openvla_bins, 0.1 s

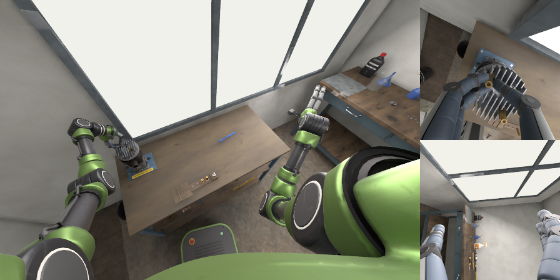R 488 -180 726, 46 -73 51, 0 -57 -82, 126, tips 0 -87 139, 12 86 140, -12 85 140. L -558 25 901, -5 54 84, 68 -60 42, 4, tips 0 13 145, 12 -10 147, -12 -7 146. Base. Camera 1029, 0 -57 -82

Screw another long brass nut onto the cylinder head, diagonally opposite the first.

128 128 128 128 128 128 254 128 128 128 128 128 128 128 128 128 128 128 128 130 145 166 0 128 125 126 128 130 127 128 131 127 128 128 128
